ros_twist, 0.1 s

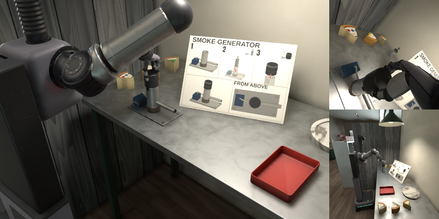R 450 -50 1016, -1 0 -100, 98 18 -1, 51, tips 13 8 105, 21 72 105, 5 72 105, -8 36 47. Base. Camera -402 -821 1563, 65 55 -52, 62 -79 -5

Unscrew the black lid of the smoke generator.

twist: {linear: {x: 0.000, y: 0.000, z: 0.000}, angular: {x: 0.00, y: 0.00, z: 0.00}}
gripper: {position: 0.054}
thumb: {thumb_x: -0.001, thumb_y: -0.016, thumb_z: 0.001}
index: {index_x: 0.002, index_y: 0.012, index_z: 0.000}
middle: {middle_x: 0.007, middle_y: 0.012, middle_z: 0.002}
ring: {ring_x: 0.000, ring_y: 0.000, ring_z: 0.000}
cmd_vel: {linear: {x: 0.000, y: 0.000}, angular: {z: 0.00}}
